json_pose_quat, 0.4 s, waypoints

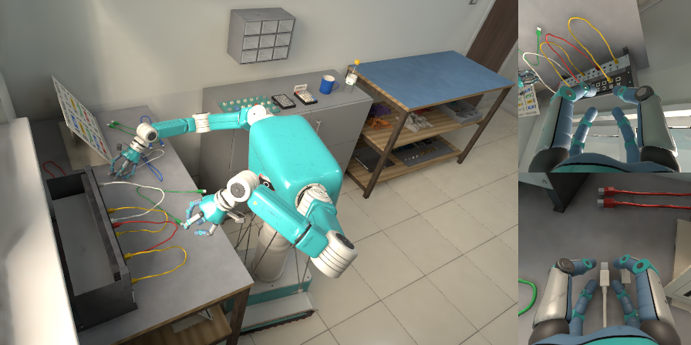R 670 -291 24, 63 36 -68, -7 -85 -51, 35, tips 0 -25 123, 25 0 123, 0 24 123, -25 0 123. L 476 298 325, 54 -21 -82, -31 86 -42, 36, tips 0 25 123, 25 0 123, 0 -25 123, -25 0 123. Base. Camera 644 985 1164, -34 -68 -66, -93 33 14
{"right": {"position": [0.670, -0.291, 0.024], "rotation": [0.240, -0.909, 0.122, -0.317], "gripper": 0.035, "thumb": [0.000, -0.025, 0.123], "index": [0.025, 0.000, 0.123], "middle": [0.000, 0.024, 0.123], "ring": [-0.025, 0.000, 0.123]}, "left": {"position": [0.476, 0.298, 0.325], "rotation": [0.251, -0.210, 0.930, -0.168], "gripper": 0.036, "thumb": [0.000, 0.025, 0.123], "index": [0.025, 0.000, 0.123], "middle": [0.000, -0.025, 0.123], "ring": [-0.025, 0.000, 0.123]}, "base": [0.000, 0.000, 0.000]}

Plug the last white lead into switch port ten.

{"right": {"position": [0.670, -0.291, 0.021], "rotation": [0.241, -0.910, 0.122, -0.316], "gripper": 0.025, "thumb": [0.000, -0.020, 0.123], "index": [0.018, 0.000, 0.123], "middle": [0.000, 0.020, 0.123], "ring": [-0.020, 0.000, 0.123]}, "left": {"position": [0.477, 0.298, 0.325], "gripper": 0.035, "index": [0.024, 0.000, 0.123]}}
